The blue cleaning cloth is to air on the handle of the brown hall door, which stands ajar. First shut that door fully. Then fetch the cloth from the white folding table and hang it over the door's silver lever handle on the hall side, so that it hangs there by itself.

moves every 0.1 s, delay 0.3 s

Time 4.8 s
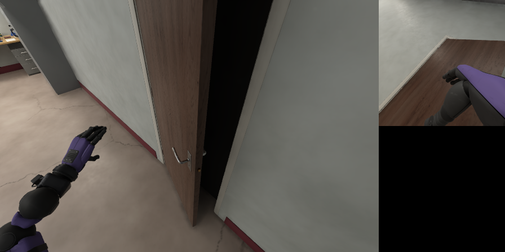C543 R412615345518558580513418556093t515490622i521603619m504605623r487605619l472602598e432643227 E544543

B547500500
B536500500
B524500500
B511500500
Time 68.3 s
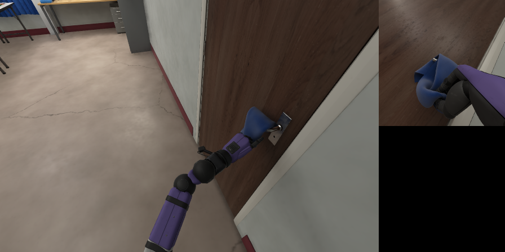C547 R556631346567557547547418533001t512531620i522546618m503548623r487547620l472600599e471645243 E564547

R487470492500501500500
R492467494
R496466496
R501466498
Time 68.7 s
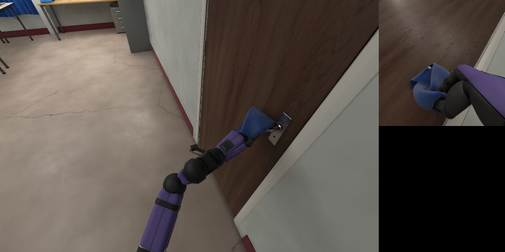C547 R549622343567557547547418533001t512531620i522546618m503548623r487547620l472600599e468646242 E564547

R506467501
R512467504
R516469505
R520473507
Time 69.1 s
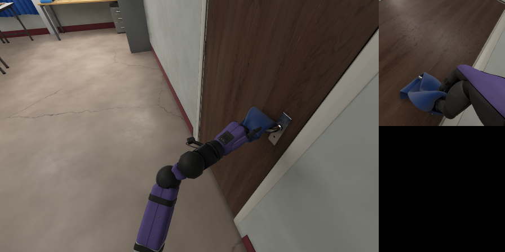C547 R547608341568557546547418532001t512531620i522546618m503548623r487547620l472600599e468644246 E564547

R523477509
R525481511
R525485511
R521491509
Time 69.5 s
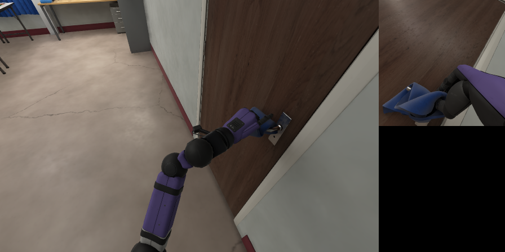C547 R553596342568557546547418532001t512531620i522546618m503548623r487547620l472600599e473638254 E564547

R515495507
R508498504t505516494
Rt504514496
hold
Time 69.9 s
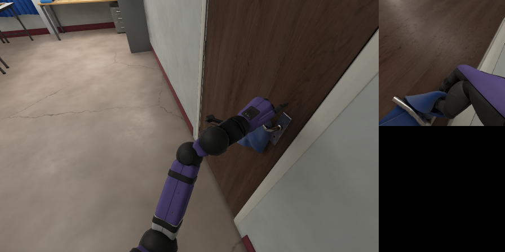C547 R561590346568557546547418532001t512531620i522546618m503548623r487547620l472600599e480632260 E564547

hold
hold
hold
hold
